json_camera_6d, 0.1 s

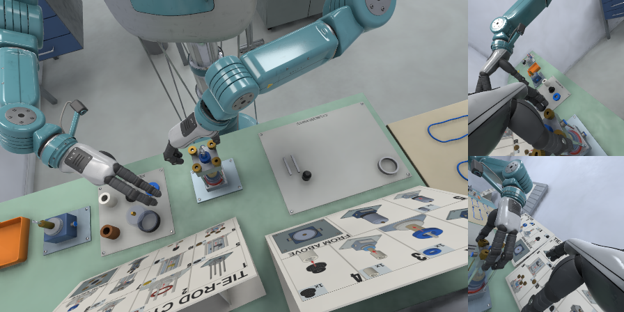R -188 58 512, 55 46 70, 67 27 -69, 96, tips 15 -12 123, 21 106 124, 4 106 125. L -86 -12 584, 11 42 90, 95 -30 2, 77, tips 25 2 124, 21 -89 125, 4 -89 125. Base. Camera 669, -10 -43 -90
{"right": {"position": [-0.188, 0.058, 0.512], "rotation": [0.510, -0.846, 0.154, 0.666, 0.274, -0.694], "gripper": 0.096, "thumb": [0.015, -0.012, 0.123], "index": [0.021, 0.106, 0.124], "middle": [0.004, 0.106, 0.125]}, "left": {"position": [-0.086, -0.012, 0.584], "rotation": [-0.283, -0.857, 0.431, 0.953, -0.302, 0.025], "gripper": 0.077, "thumb": [0.025, 0.002, 0.124], "index": [0.021, -0.089, 0.125], "middle": [0.004, -0.089, 0.125]}, "base": [0.000, 0.000, 0.000]}

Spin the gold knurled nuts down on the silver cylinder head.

{"right": {"position": [-0.187, 0.058, 0.512], "rotation": [0.509, -0.847, 0.154, 0.666, 0.274, -0.694], "gripper": 0.096, "thumb": [0.015, -0.012, 0.123], "index": [0.021, 0.106, 0.124], "middle": [0.004, 0.106, 0.125]}, "left": {"position": [-0.067, 0.037, 0.556], "rotation": [-0.280, -0.853, 0.440, 0.955, -0.296, 0.033], "gripper": 0.070, "thumb": [0.017, -0.005, 0.125], "index": [0.022, -0.088, 0.125], "middle": [0.004, -0.089, 0.125]}, "base": [0.000, 0.000, 0.000]}
